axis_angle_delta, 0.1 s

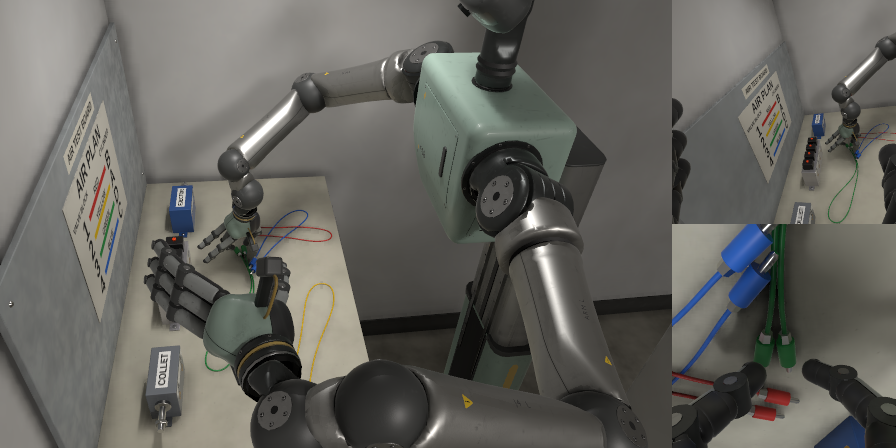R 512 -328 926, 13 -31 -94, 93 38 1, 24, tips 0 -21 145, 23 102 129, 0 20 147, -23 101 131. L 511 359 1484, 28 -96 -10, -91 -23 -34, 126, tips 0 76 145, 23 -74 147, 0 -74 147, -23 -74 147. Base. Camera 472 839 1939, -15 -76 -63, -99 15 5

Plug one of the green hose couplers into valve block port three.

right position: 0.1 0.1 -0.4; rotation: -0.11 0.12 0.99 0.5; gripper: 3.4; thumb: 0.0 -0.6 0.0; index: 0.0 0.0 0.0; middle: 0.0 0.6 0.0; ring: 0.0 0.2 -0.2
left position: 0.0 0.0 0.0; rotation: 0.34 -0.90 0.27 0.1
base: 0.0 0.0 0.0
